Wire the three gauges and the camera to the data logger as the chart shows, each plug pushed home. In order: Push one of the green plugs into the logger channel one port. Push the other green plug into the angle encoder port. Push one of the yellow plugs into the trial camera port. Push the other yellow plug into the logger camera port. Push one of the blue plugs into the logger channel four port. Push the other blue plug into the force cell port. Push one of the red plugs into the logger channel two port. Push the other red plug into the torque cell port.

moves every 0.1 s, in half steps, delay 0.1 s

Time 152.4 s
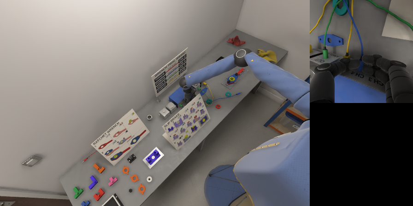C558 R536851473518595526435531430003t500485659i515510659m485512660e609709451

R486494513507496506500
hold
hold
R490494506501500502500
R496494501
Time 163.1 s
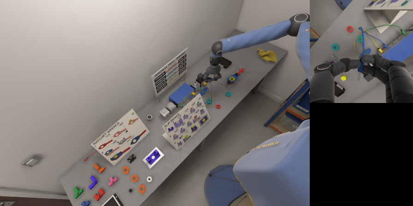C558 R572795476501600500400501500003t500486658i515510659m485513660e673671465

R387502484502452500500e389502491
R387506480501454502500e388506486
R393514473500458502500e397508482
R399520466502464500500
R405528458502470500500
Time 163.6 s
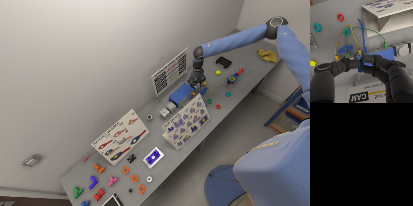C558 R541797472500600500410500455003t500486658i515510659m485513660e642670461

R411536451501476502500
R418540448501482502500
R423544446500484500500e415532470
R430548441499486498500e417540469
R437554439497488497500e427560471
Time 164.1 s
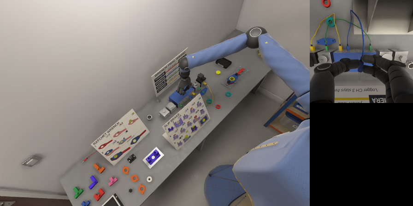C558 R515809458501600499424500435003t500486658i515510659m485513660e612680453

R457562442491494494500
R475566442490498491500
R487562443493498494500
R496558443497498497500
R503552445498496500500
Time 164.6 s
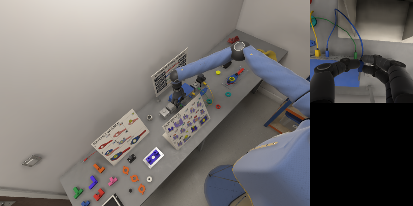C558 R507825444507599493427500432003t500486658i515510659m485513660e600692447

R504548450500496500500
R502550457503496503500
R495554462505496505500e488534491
R489554470506496508500
R485550478508494508500
